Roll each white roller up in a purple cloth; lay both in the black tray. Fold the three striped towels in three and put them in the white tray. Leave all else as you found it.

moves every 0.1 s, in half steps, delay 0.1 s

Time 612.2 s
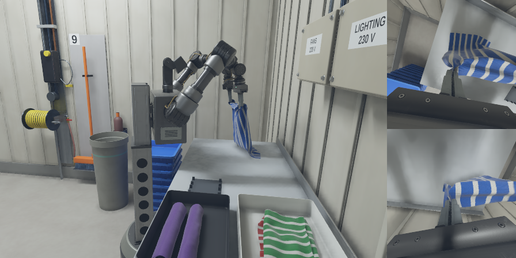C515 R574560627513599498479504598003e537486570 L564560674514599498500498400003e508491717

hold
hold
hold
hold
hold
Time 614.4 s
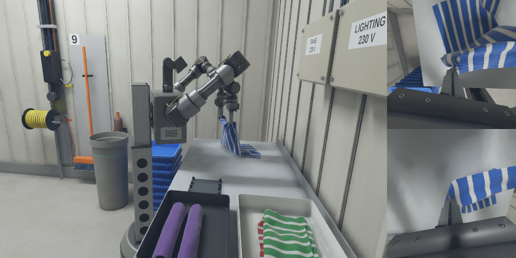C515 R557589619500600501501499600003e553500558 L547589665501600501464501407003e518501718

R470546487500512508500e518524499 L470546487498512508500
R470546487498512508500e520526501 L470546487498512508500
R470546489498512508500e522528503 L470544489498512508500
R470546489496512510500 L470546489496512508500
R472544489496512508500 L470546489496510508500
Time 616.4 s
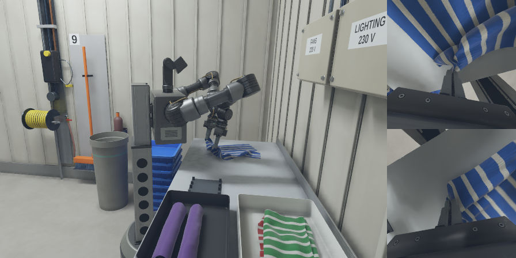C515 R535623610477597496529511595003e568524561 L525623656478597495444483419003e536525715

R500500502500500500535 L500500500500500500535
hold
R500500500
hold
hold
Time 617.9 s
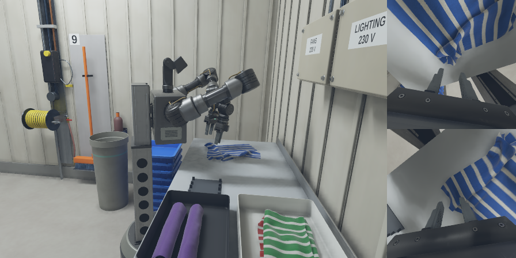C515 R538613608482598497545511589038e564516555 L527613659482598496437485424038e530518719

R528482493494530494500 L521480519500514494500
R532494497496530494500 L527494517498514494500e490488508
R538504499496530494500 L535504517498514496500e496496506
R544508500496532494500 L543508518498516496500
R550510502496534494500e502506498 L551510516498518494500
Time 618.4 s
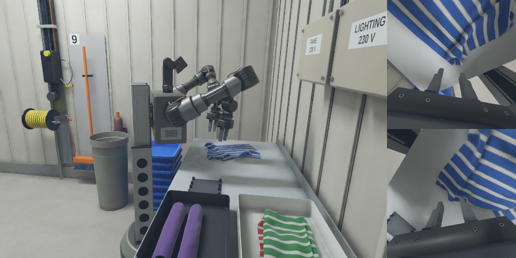C515 R547611607486599497568512572038e564515552 L535611664485599497427487433038e528516721

R554512502496536494500e504506500 L557512516500518494500
R558514504496536494500e506510502 L563514516500518494500
R560516504496538494500e508514504 L567516516500518494500
R564518506498538492500 L572518514498520492500
R566518506498538492500 L574518515498520492500
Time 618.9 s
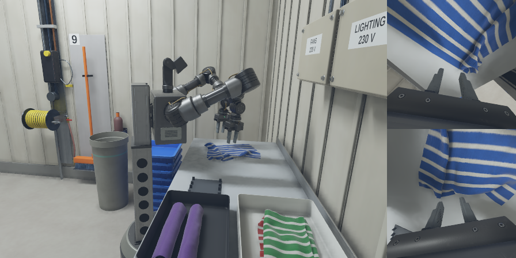C515 R562615608490600498588509546038e565519553 L552615668490599498416490447038e531519719

R566518506498538494500 L578518515500520494500
R566518506498538494500 L578518513500520494500
R566520506498538494500 L578518511500518494500e517512471
R566520508498536494500 L578520513500518494500e517512471
R562518508500534494500 L576520513500518494500e517516471
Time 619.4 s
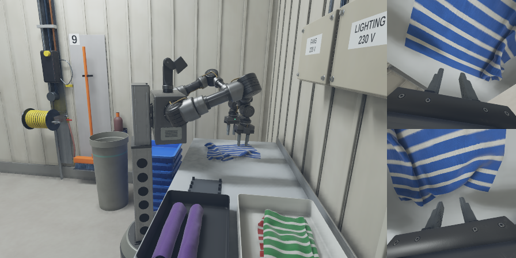C515 R579620610495600499599505514038e568524556 L572620672494600499408494462038e535523713

R562518508500532494500 L574520513500518494500e517520469
R558518506500530494500 L570518508500516494500
R554516506500528496500 L566516506500514494500
R548514506500526496500 L558514506500514494500e519532477
R542512505500524496500 L552512508500512496500e517532479
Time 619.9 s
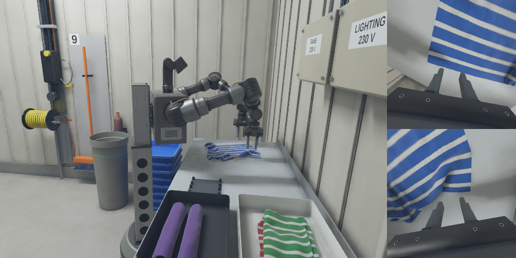C515 R594624612498600500599502487038e570530560 L589624674498600499403498476038e540529705

R536510505500520496500 L542512505500510496500e515526478
R528510505500516498500 L536510505502508496500e511524482
R520506503500510498500 L526506503e508520486
R514504502500506498500 L516504501500502498500e506516492
L508500502500502500500e502510500
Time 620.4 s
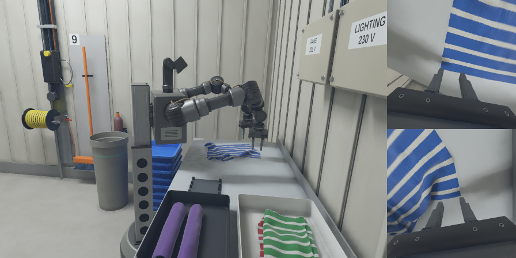C515 R601626613500600500597500475038e571533563 L597627676500600500402500481038e543535701

Le502504496
L500500500
hold
hold
R500514502 L500514502
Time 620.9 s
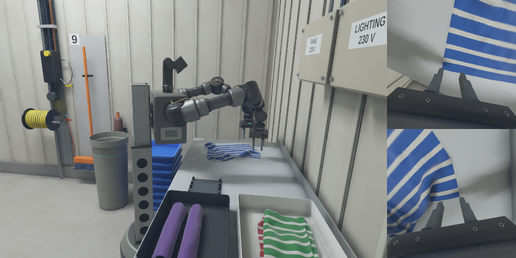C515 R601626613500600500597500475038e571533563 L598627676500600500402500482038e543536700

R502530502500498500500 L502530504
R504542502 L506542506
R504544502500498500500 L506544506
R502538502 L502536504
R500526500e502510504 L500526500
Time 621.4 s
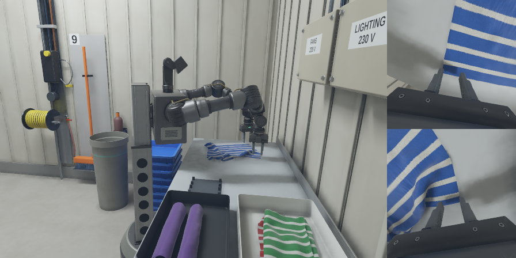C515 R601636613500600500597500476038e573540565 L598636677500600500402500482038e545542700

R498516500 L500518500e504520502
R498512500 L500514500e502520508
R500512500 L500510500
L500508500
R500504498
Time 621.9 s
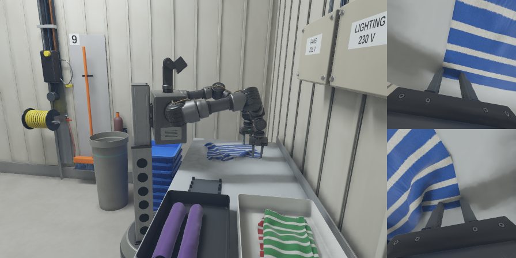C515 R601639613500600500597500476038e573541565 L598639677500600500402500482038e545546701

hold
hold
R502504500500500500497 L500506500500500500497
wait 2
R500504500500500500497
L500506500500500500497
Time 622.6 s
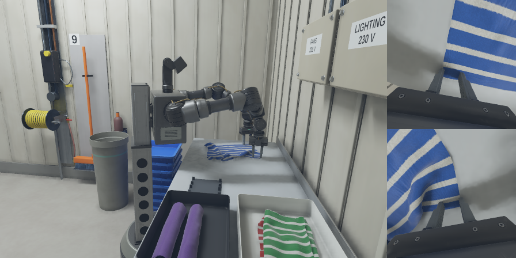C515 R601639613500600501597500476033e573541565 L598639677500600500402500482035e545546701

R500504498500500500497
L500506500500500500497
R502504498500500500497
L500506500500500500497
R502504500498500500497
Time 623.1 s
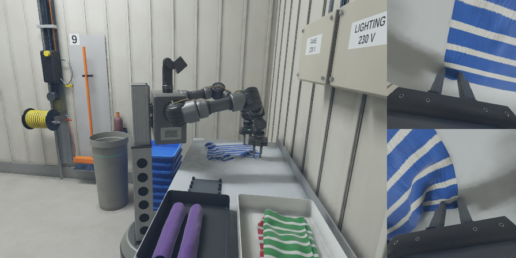C515 R601639613500600501597500476027e573541565 L598639677500600500402500482027e545546701

L500506500500500500497
R500504500500500500497
L500506500500500500497
R502504498500500500497
L500506502500500500497
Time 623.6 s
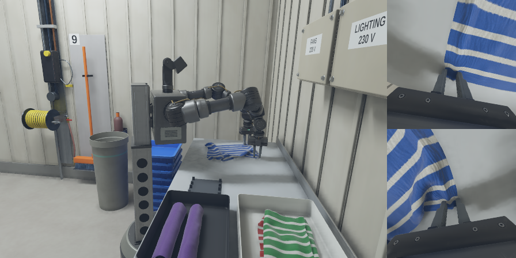C515 R601639613500600501597500476019e573541565 L598639677500600500402500482022e545546701

R502504500500500500497
L502506502500500502497
R500504500500500500497
L500506500500500500497
R500504500500500500497
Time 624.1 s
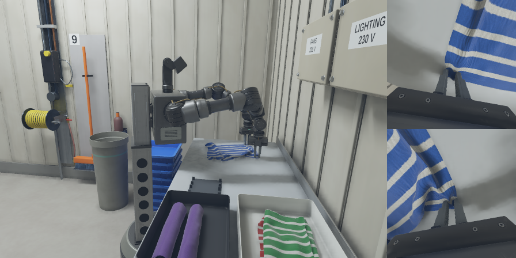C515 R601639613501600501597500476014e573541565 L598639677500600500402500482015e545546701

L500506502500500500497
R502504500500500500497
L500506502500500500497
R500504500500500500497
L500506502500500500497
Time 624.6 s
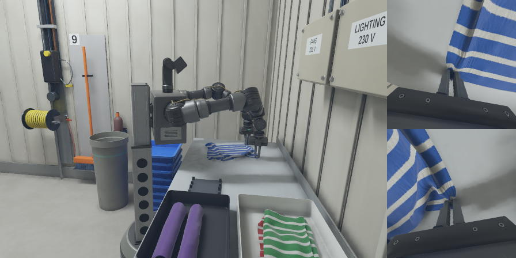C515 R601639613501600501597500476003e573541565 L598639677500600500402500482010e545546702

hold
L502506500500500500497
hold
hold
L500506502
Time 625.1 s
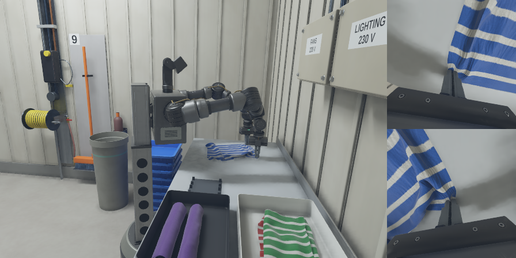C515 R601639613501600501597499476003e573541565 L598639677501600500402500482002e545546702

hold
L500506502502500502507
hold
hold
L500506502500500500500
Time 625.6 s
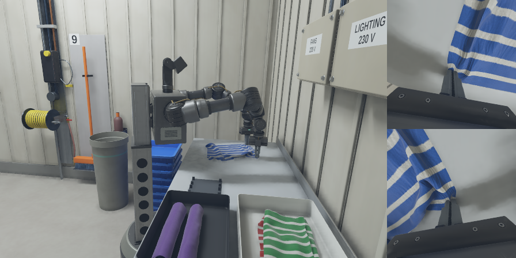C515 R601639613501600501597499476003e573541565 L598639677500600500402500482002e545546701

hold
hold
L500506502500500500490
hold
hold
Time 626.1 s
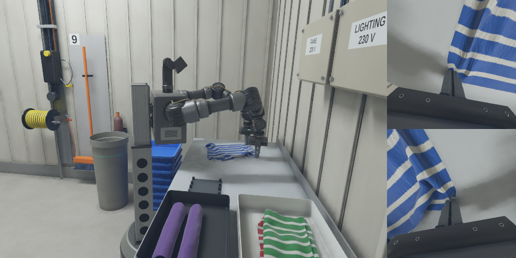C515 R601639613501600501597499476003e573541565 L598639677500600500402500482002e545546701

hold
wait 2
R500498500498498502500 L498500502
R500490500498494502500 L498492502
R502478500500490500500 L494480502
R500468500500486500500 L492468500
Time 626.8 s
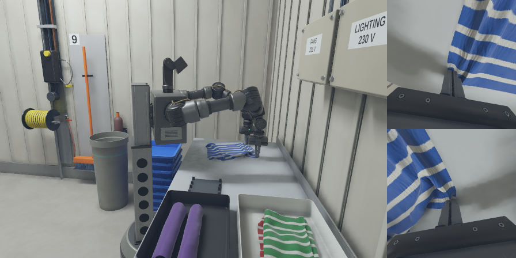C515 R602637614500600500598500480003e573539565 L598637677500600500402500482002e545544702

R498462500500484500500 L488462498
R498460500500484500500 L488460500
R500460500500482498500 L484460501
R496458500500482498500 L482458499
R492452500500480498500 L474452499500498498500
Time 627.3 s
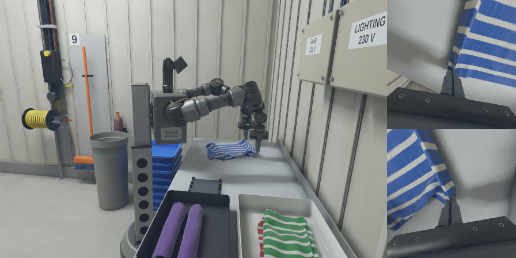C515 R601627613501600500600499495003e571532564 L594627677500600500402500482002e542537706

R490448500500478498500 L468448499
R488446500500476496500 L466446499500498496500
R486446502500478496500e480452491 L466448499502498496500
R488452500500480496500 L470452501502496496500
R488458500500482496500 L472458499
